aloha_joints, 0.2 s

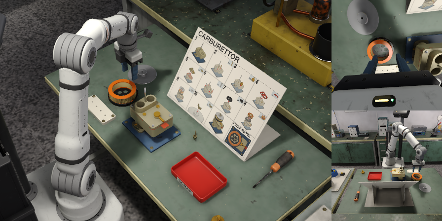R joints -36 15 104 0 62 33, 447 283 134, -1 0 -100, 5 -100 0, 50. Torso joints 352. Base. Camera -184 -829 1292, 40 55 -73, 81 -58 0
[-0.631, 0.254, 1.812, 0.003, 1.081, 0.575, 0.46, 0.352, 0.000, 0.000, 0.000]

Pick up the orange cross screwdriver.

[-0.522, 0.198, 1.814, 0.000, 1.136, 0.463, 0.46, 0.352, 0.000, 0.000, 0.000]
